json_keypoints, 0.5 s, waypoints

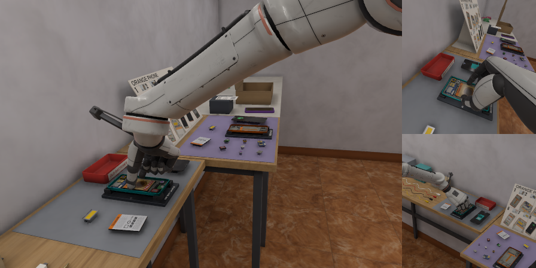R 771 63 45, 39 18 -91, 42 -91 0, 21, tips 22 37 176, 21 97 178, 9 62 106, -14 57 94, -30 55 85. Camera 199 419 409, 63 -69 -35, -75 -66 -5
{"arm": {"points": [725.2, 42.0, 154.1, 762.9, 81.9, 45.4, 780.1, 44.9, 45.5], "thumb": [21.9, 37.2, 176.4], "index": [21.4, 97.2, 178.5], "middle": [8.9, 61.5, 105.5], "ring": [-13.8, 57.2, 93.9], "little": [-30.5, 55.3, 84.7]}}

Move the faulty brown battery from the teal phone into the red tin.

{"arm": {"points": [724.9, 43.2, 152.2, 764.5, 78.7, 43.5, 777.8, 50.4, 43.6], "thumb": [21.4, 46.0, 176.4], "index": [21.6, 94.0, 177.8], "middle": [8.7, 61.6, 105.7], "ring": [-13.8, 57.3, 94.0], "little": [-30.2, 55.3, 84.8]}}
